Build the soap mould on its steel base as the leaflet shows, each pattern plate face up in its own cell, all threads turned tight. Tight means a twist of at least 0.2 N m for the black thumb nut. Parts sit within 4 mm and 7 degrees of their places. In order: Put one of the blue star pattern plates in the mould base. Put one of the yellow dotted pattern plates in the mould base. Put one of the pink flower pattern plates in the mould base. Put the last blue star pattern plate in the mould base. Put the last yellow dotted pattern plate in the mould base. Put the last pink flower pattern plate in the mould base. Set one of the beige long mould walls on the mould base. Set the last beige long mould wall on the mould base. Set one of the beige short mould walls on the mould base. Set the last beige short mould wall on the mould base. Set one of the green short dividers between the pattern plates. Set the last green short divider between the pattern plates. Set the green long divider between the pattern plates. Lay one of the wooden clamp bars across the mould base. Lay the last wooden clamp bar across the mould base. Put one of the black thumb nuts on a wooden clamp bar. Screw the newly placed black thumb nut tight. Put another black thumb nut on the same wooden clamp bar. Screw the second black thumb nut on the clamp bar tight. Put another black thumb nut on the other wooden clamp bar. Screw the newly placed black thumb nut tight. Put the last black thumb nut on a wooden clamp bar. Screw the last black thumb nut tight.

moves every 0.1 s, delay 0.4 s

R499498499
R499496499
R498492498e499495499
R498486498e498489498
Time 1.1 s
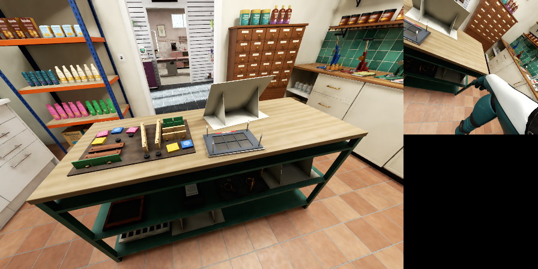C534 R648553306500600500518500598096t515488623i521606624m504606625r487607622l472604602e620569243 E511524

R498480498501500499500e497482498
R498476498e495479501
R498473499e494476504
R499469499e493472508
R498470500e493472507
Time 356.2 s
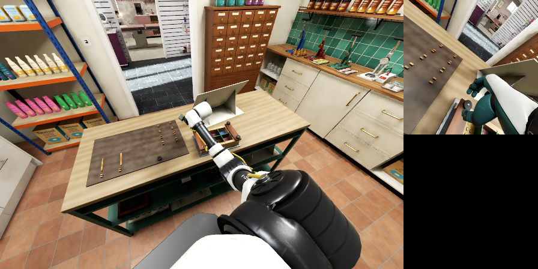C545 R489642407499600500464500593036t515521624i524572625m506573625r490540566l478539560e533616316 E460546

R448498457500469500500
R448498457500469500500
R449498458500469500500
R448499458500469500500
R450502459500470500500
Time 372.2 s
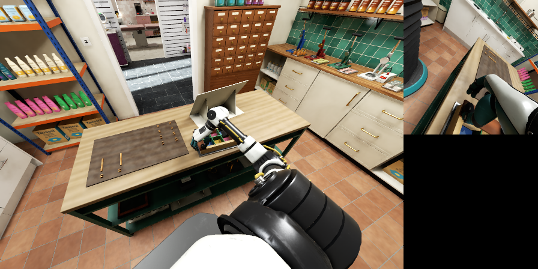C545 R500648372501600501405501468040t513516625i524572625m507571625r490540566l479539559e563606317 E460546

R492499536m498495499
R496500532m498492498
R500500520i498492499m499496499
Ri499491499m500499500
Ri500497500m500501501
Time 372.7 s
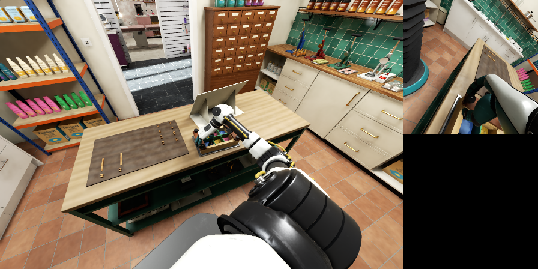C545 R506647379499600500405499467038t516523624i525576626m508577626r490540566l479539559e566603320 E460546

Ri500500501
Ri500501500
Ri500501500
hold
R499499499
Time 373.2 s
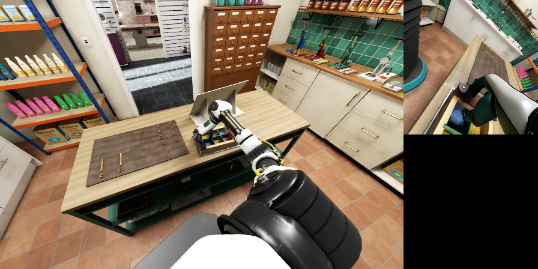C545 R506648385500600500405500468033t516522624i524570625m506571625r490540566l479539559e557603323 E460546

hold
hold
hold
R480498486
R466498475
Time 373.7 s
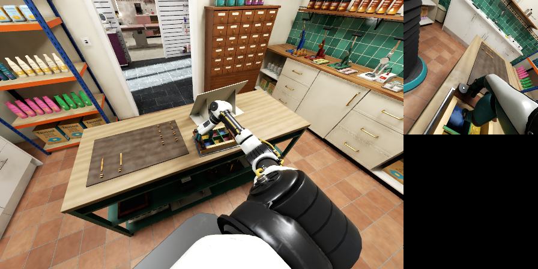C545 R506648385500600500405500468034t516522624i524571626m506571626r490540566l479539559e557604323 E460546

R478499473
R503498478
R509499476
R504499471t507503501
R515498481t509507501
R531498500t507510500
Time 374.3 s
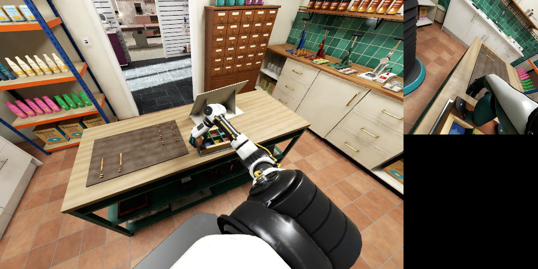C545 R497648379500600501405501468036t513520624i524571626m506572626r490540566l479539559e556608320 E460546

R524498517t501504500
R502499525t498500500
R491499532
R491499534m499493498
R480499514m499494498
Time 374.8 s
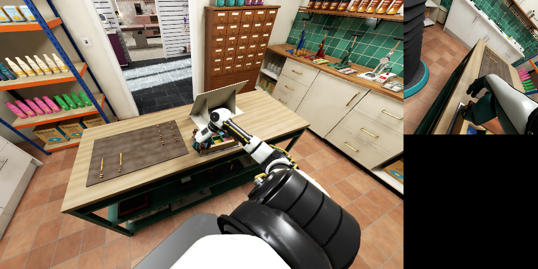C545 R505648372500600501405501468034t517523625i524571626m506572626r490540566l479539559e571602317 E460546

R469499489i498492499m500499500
R481498476
R502497476i500499500
R508498474i500501500
R503498471t506501500
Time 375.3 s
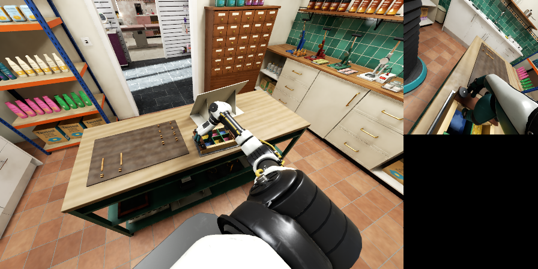C545 R501648382500600500405500468033t515523625i524572626m506570625r490540566l479539559e556607321 E460546

R515498482t509505499
R530498499t509510499
R524498516t502504499
R503499525t499501500
R491499532t498499500
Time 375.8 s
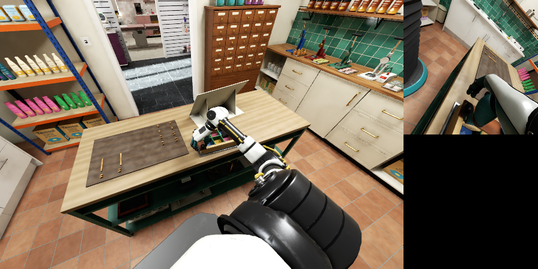C545 R500648372501600501405501468042t509514625i523571625m506571626r490540566l479539559e564607316 E460546

R490499536501501500500m498494498
R479499516m498493498
R468499492i498491499m499498499
R481498477i500497499
R504497476i500499500m501501500
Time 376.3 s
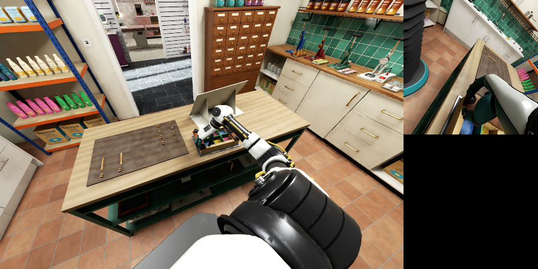C545 R506648379500600500406499467038t516523624i524575626m507577627r490540566l479539559e564604321 E460546

R510497473
R503499470
R513499481t508504500
R530498500t507508500
R523498517t502503500
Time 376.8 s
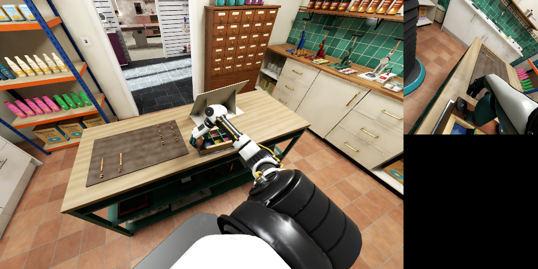C545 R499648378500600501405500468033t509523623i523571625m506571625r490540566l479539559e560607319 E460546

R503499525t499500500
R490499532i500501500m499497500
R492499535m498493499
R488499521t499500500m498493499
R482499501i498492499m500498500
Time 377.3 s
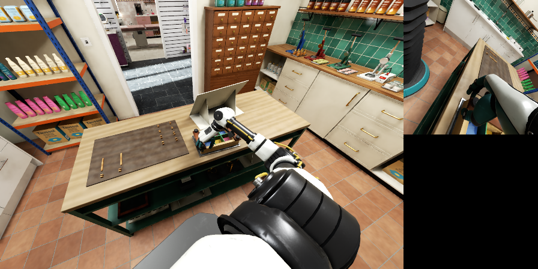C545 R508648374500600500405500468035t517523624i523571625m507574625r490540566l479539559e572601318 E460546

R489498481m500501500
R501498473i500499500
R507498479
R503498490
hold
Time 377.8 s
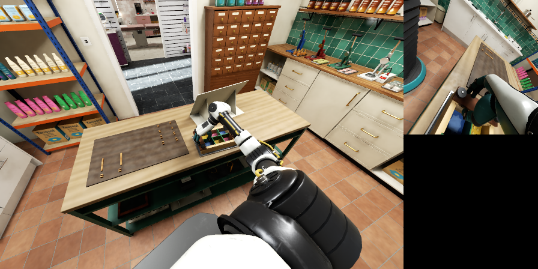C545 R502648383499600500405499468034t515522624i523572625m506570625r490540566l479539559e557605322 E460546

hold
hold
hold
hold
hold
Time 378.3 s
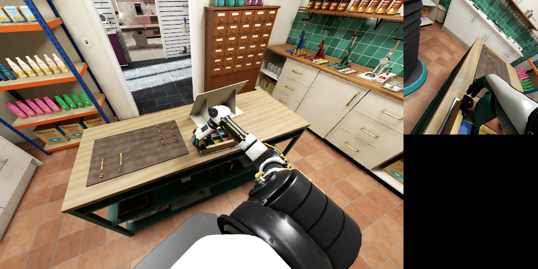C545 R502648377500600501405500468034t515522624i523571625m506572625r490540566l479539559e563605319 E460546

hold
R500499499
R501499499
hold
hold
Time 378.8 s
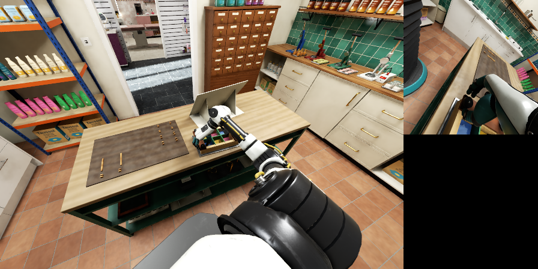C545 R503648377500600500405500468034t515522624i523571625m506572625r490540566l479539559e564605319 E460546

hold
Rt500504500i500495500m500495500
hold
Rt500504500i500495500m500495500
Rt500504500i500495500m500495500
Ri500495500m500495500
Rt500504500i500495500m500495500
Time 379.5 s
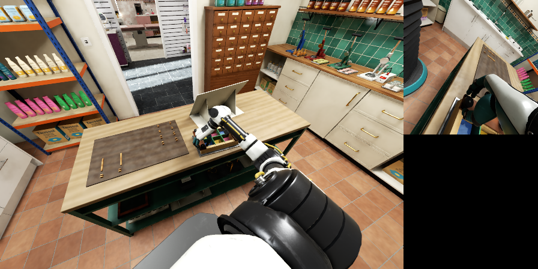C545 R503648377500600500405500468028t515525624i523567625m506568625r490540566l479539559e564605319 E460546

Ri500498499m500498499
Rt501514496i499494498m500493497r500501498l500501498
Rt502524491i498489496m500489494r500500497l500500497
Rt502527489i498487495m499487494r500500497
Rt502527490i498486495m499485494r500500497l501500497
Rt502526490r500500497
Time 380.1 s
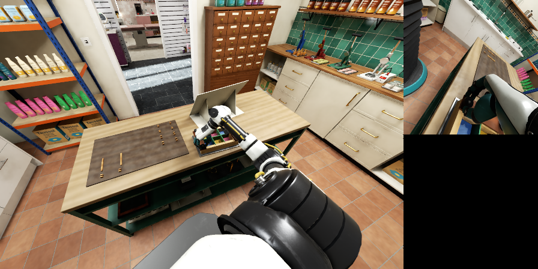C545 R503648377500600500405500468020t515528625i524563625m506564626r490540566l479539559e564605319 E460546

Rr500500497l501501498
Rr500500497l500500498
hold
Rr500501497l500500498
R500498499500502500500
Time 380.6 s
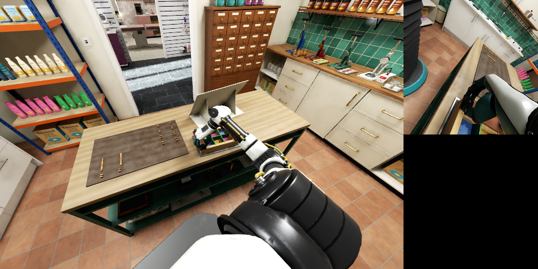C545 R503648377500600500405500468017t516530624i524562625m506563625r490540561l479539555e564605319 E460546

R500498499500507500500
R500498499500513500500r499501499l500501499
R500498499500521500500
R500499500500527500500
R500499500500530500500i498488496m499485493r500502499l500501499
R499498500500527500500
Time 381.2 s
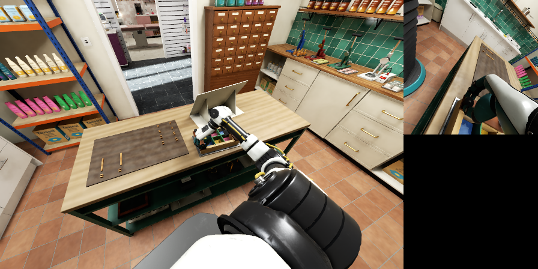C545 R503648377500600500403500476017t515530624i524561625m506563625r490541557l479540552e567604317 E460546

R500498501500520500500
R500498501500515500500t509526490m499483492
R500498501501512499500
R500498501501511499500
R500498501500511499500
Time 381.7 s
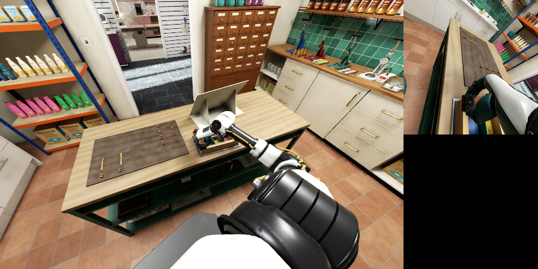C545 R503648377499600500401499516016t511531623i524560625m506565626r490543556l478541551e576602313 E460546

R500498501500511500500t511526490
R500498501500512500500
R500498500501512500500
R500498500501512499500
R500498500500511499500t512526490i496488495
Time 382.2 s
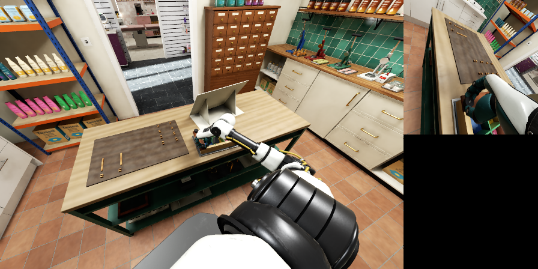C545 R503648377500600500406500535016t511531623i525560625m506564625r490543556l478541551e578602310 E460546

R500498501500511499500
R500498501500511499500
R500498500500512499500
R500499499500498500500
Rt513526489i497487495
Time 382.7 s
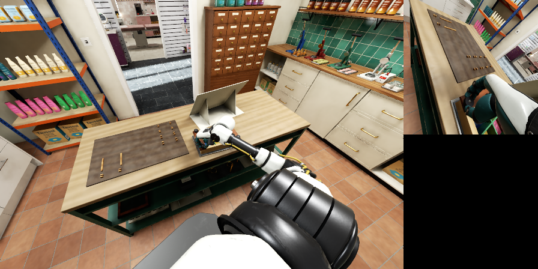C545 R503648377499600500414499551016t512531623i525560625m506564625r490543556l478541551e579605307 E460546

R500498500
hold
hold
Rt508517495i497491497m500489496
Rt502504499i499498499m500497499
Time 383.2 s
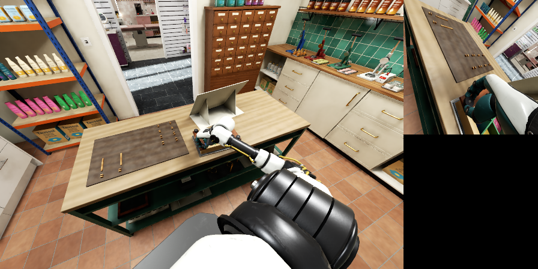C545 R503648376499600500416499554016t514531623i524561625m505564625r490543556l478541551e578605306 E460546

Rt500499500i500502500m500501500
Rt500497500i500504500m500503500
Rt501494500i500507500m500506500r500499501l500500501
R499499499500500500500t502492500i500510500m500508499r500498504l500499503
Ri499508500m501505499r500499503l501497504
Rt501497500i499503500m501502500r500499506l501498505
R499496499r500499505l500499503
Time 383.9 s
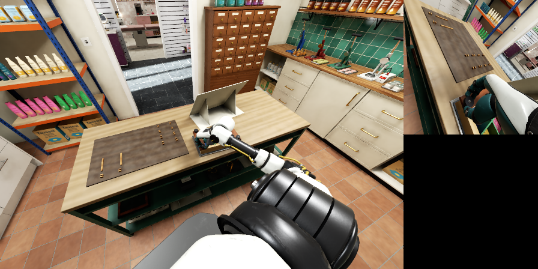C545 R503648377499600500416499554022t513528624i525564625m505567626r490543556l478541551e578605306 E460546

R499486499m500499500r500500504l500500502
R499474499500502500500m500499500r500500502l500500502
R499461500500507500500r500500502
R499454499500512499500l501500502
R499455499500516499500l501500502
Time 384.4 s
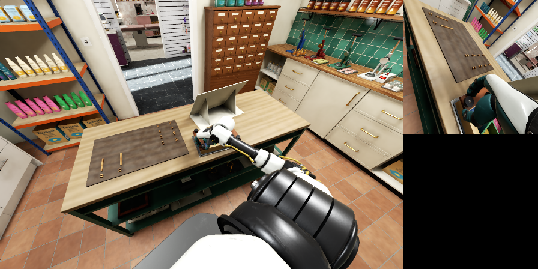C545 R503647376499600500416499554036t515521624i524572625m506573625r490541563l478539556e579604307 E460546

R499462499500517499500r500499501
R499471500500515500500
R498480500500511500500
R498489499
hold
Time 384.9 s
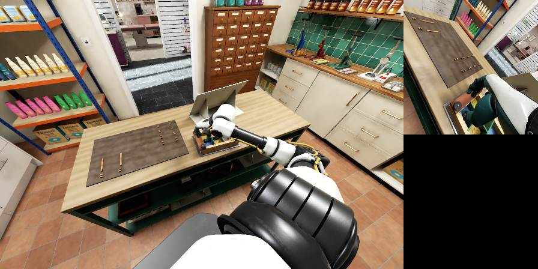C545 R503629376500600500426500568036t515521624i524572625m506572625r490541565l479539559e585593313 E460546

hold
hold
hold
hold
hold
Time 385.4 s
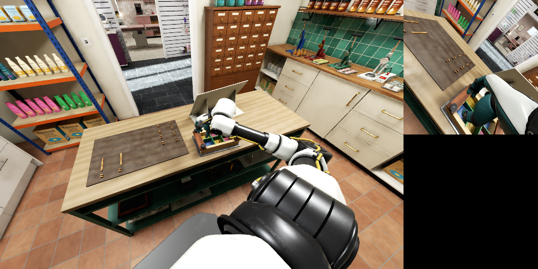C545 R503622376500600500436500576036t515521624i524572625m506572625r490540566l479539560e586589315 E460546

R497499500
R497500501
hold
R498499500
hold
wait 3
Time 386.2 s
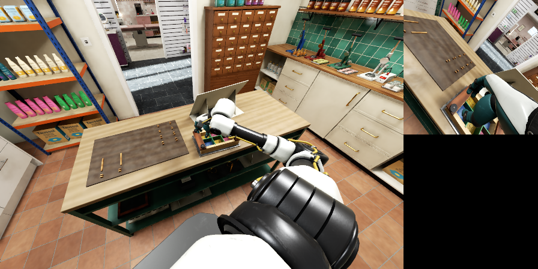C545 R502622377500600500435500576036t515521624i524572625m506572625r490540566l479539560e584591315 E460546

hold
hold
hold
hold
hold
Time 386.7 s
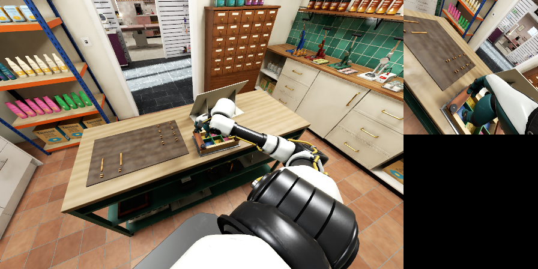C545 R502622377500600500435500576036t515521624i524572625m506572625r490540566l479539560e584591315 E460546

hold
hold
hold
hold
hold
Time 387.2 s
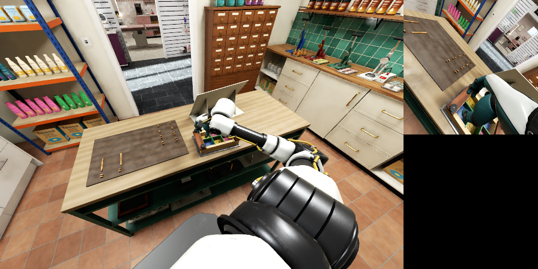C545 R502622377500600500435500576036t515521624i524572625m506572625r490540566l479539560e584591315 E460546

done
